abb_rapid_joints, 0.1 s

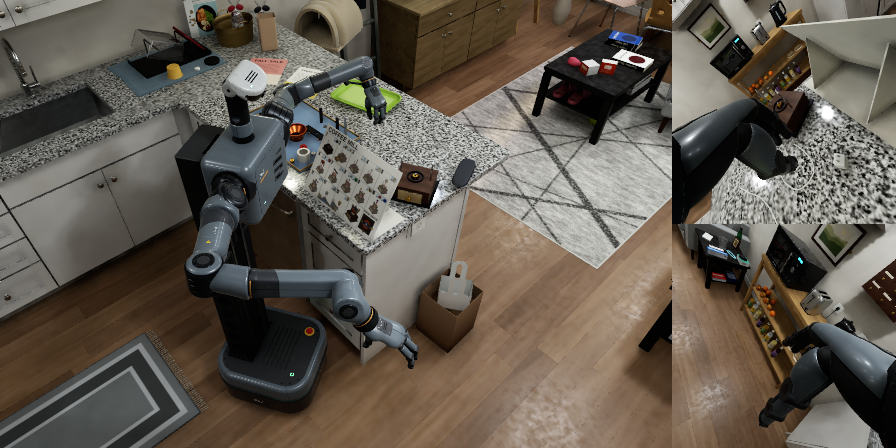R joints 52 93 -52 98 86 -51 19, 628 -446 314, 0 0 -100, 100 7 0, 96, tips 16 -13 122, 29 106 123, 6 107 124, -18 107 121. L joints -31 65 48 82 104 -91 -69, 294 667 220, 0 -1 -100, -78 63 -1, 28, tips 17 -25 124, 26 -69 125, 6 -69 125, -13 -40 66. Torso joints 839. Base. Camera 739 -1152 1494, -23 66 -71, 95 30 -2
T_ROB_R: MoveAbsJ [52.1,92.5,-52.1,97.7,86.1,-51.1,19.5], vmax, fine, tool0;
T_ROB_R: g_MoveTo 96.0;
T_ROB_R: Set_thumb [16.5,-12.9,121.8];
T_ROB_R: Set_index [29.1,106.0,123.5];
T_ROB_R: Set_middle [5.6,106.8,124.4];
T_ROB_R: Set_ring [-18.0,106.9,121.0];
T_ROB_L: MoveAbsJ [-31.2,65.1,48.1,82.2,104.2,-90.7,-68.9], vmax, fine, tool0;
T_ROB_L: g_MoveTo 27.8;
T_ROB_L: Set_thumb [16.8,-24.7,123.8];
T_ROB_L: Set_index [25.5,-69.1,124.9];
T_ROB_L: Set_middle [5.6,-68.8,124.9];
T_ROB_L: Set_ring [-13.1,-40.0,66.3];
Set_torso [839.3];
Set_base [0.0,0.0,0.0];

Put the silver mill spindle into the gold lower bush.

T_ROB_R: MoveAbsJ [52.1,92.5,-52.1,97.7,85.9,-51.0,19.5], vmax, fine, tool0;
T_ROB_R: Set_thumb [16.7,-12.4,122.0];
T_ROB_R: Set_index [29.4,106.5,123.1];
T_ROB_R: Set_ring [-17.6,106.9,121.0];
T_ROB_L: MoveAbsJ [-36.2,62.0,52.9,81.1,102.4,-88.7,-67.4], vmax, fine, tool0;
T_ROB_L: Set_thumb [16.7,-24.9,123.7];
T_ROB_L: Set_index [25.9,-68.5,125.0];
T_ROB_L: Set_ring [-13.3,-40.1,65.6];
Set_base [-0.1,0.0,0.0];
